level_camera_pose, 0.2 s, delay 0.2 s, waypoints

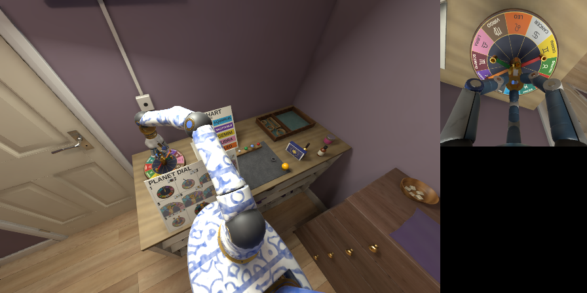R -350 679 529, -1 100 -1, -94 -1 -34, 22, tips 0 -18 146, 18 11 146, -16 10 146. Base. Camera 809, 0 76 65, 100 0 0
R412670382499600499406499466022t500500500i500500500m500500500 B500500500

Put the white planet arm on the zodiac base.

R412675382499600499406499466009t500525486i467483477m530482478
